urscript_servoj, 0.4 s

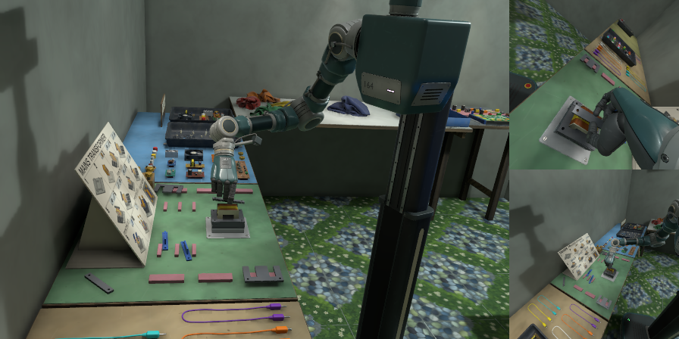R joints -12 40 1 102 73 -72 -69, 367 -259 85, 0 0 -100, 35 94 0, 4, tips 17 33 106, 18 60 108, 6 45 63, -10 43 56, -22 42 51. Torso joints 870. Base. Camera 897 803 644, -47 -81 -35, -88 48 7
servoj([-0.2131, 0.6920, 0.0194, 1.7746, 1.2713, -1.2550, -1.2050])
rq_move(243)
set_thumb([0.017, 0.033, 0.106])
set_index([0.018, 0.060, 0.108])
set_middle([0.006, 0.045, 0.063])
set_ring([-0.010, 0.043, 0.056])
set_little([-0.022, 0.042, 0.051])
set_torso([0.870])
set_base([0.000, 0.000, 0.0000])

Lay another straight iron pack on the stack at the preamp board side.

servoj([-0.2056, 0.6862, 0.0088, 1.7591, 1.2667, -1.2479, -1.2133])
rq_move(254)
set_thumb([0.017, 0.037, 0.104])
set_index([0.019, 0.055, 0.105])
set_ring([-0.011, 0.042, 0.056])
set_little([-0.022, 0.042, 0.050])
set_base([0.000, 0.000, -0.0002])
